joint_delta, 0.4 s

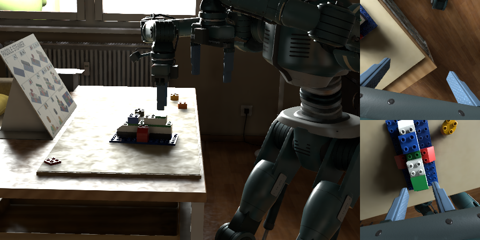R joints 79 51 -79 116 -95 95 107, 408 -199 122, 0 1 -100, -69 -72 -1, 46. L joints 101 23 -81 93 -79 102 -107, 444 57 255, 0 0 -100, 0 100 0, 110. Torso joints 382. Base. Camera 1402 1174 520, -59 -77 -25, -79 61 2

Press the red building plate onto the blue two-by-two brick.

R500497499498499501500500 L499502500500500499498500 B506508500
